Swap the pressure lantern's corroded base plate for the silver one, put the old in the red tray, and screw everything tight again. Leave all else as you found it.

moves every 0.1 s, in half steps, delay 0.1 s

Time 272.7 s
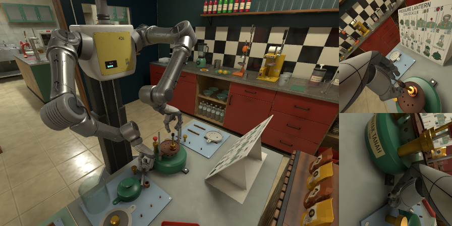C529 R467669401484589458599513489005t515531635i518557635m507547572r489544564e411563371 L505615417500600500416500445029t515473634i526427635m507427635r489456571e517511460

R500498503t503526492m500500497r500501497
R500490503t503526492m500501498
R501478502t503522493i503484493m500501498r500501499
R500468503t502515496i502489496r500502499e504478489
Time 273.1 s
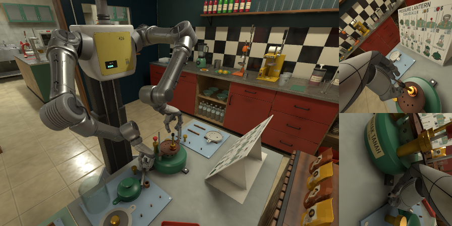C529 R467668401484589458599512489004t516533635i518558636m507548569r489545561e410563370 L505615417500600500416500445029t515473634i526427635m507427635r489456571e517511460

R498464504t502512497i501491496m500501499e506474488
R498458501i500490496e503472488
R499456498t502512497e499470486
R499456496e499468486
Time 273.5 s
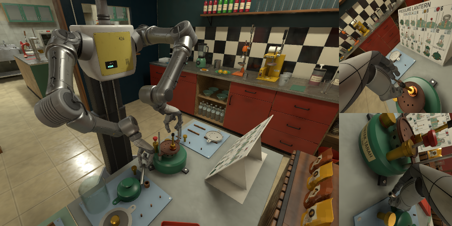C529 R467659401485590458599512489005t516533635i518559636m507549568r489547560e410556367 L505614417500600500416500445029t515473634i526427635m507427635r489456571e517511460

R498460494
R496464495
R496474498
R497488500
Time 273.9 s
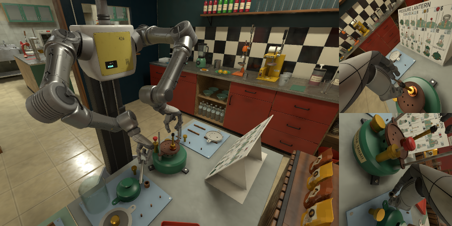C529 R467652400485590458599512489005t516533635i518559636m507549568r489547560e409552364 L505615417500600500416500445029t515473634i526427635m507427635r489456571e517511460

hold
R501498502
hold
hold
